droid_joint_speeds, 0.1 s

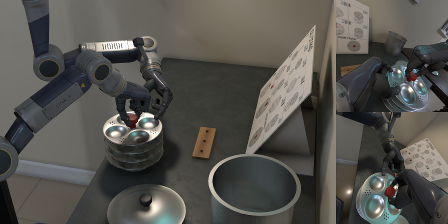R joints 19 21 -64 102 23 -73 -4, 391 60 150, 0 0 -100, 58 82 0, 14, tips 6 25 123, 16 63 125, 7 44 63, -10 42 56, -22 42 51. L joints 11 6 14 80 65 -90 -24, 418 121 129, -27 -83 -49, -95 31 -1, 31, tips 18 -16 124, 15 -79 125, 7 -44 73, -10 -41 65, -22 -39 59. Torso joints 679. Base. Camera 719 -976 884, -18 81 -55, 98 20 -3

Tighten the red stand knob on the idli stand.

[-0.19, -0.16, 0.06, 0.08, -0.65, -0.07, 0.80, 1.00, 0.019, 0.013, -0.004, 0.000, 0.000, 0.000, 0.000, 0.009, 0.001, 0.000, 0.000, 0.000, 0.000, 0.000, 0.000, 0.00, -0.01, 0.00, 0.01, 0.00, 0.00, 0.00, 0.66, 0.000, 0.000, 0.000, 0.000, 0.000, 0.000, 0.000, 0.000, 0.000, 0.000, 0.000, 0.000, 0.000, 0.000, 0.000, 0.000, 0.000, 0.000, 0.00]
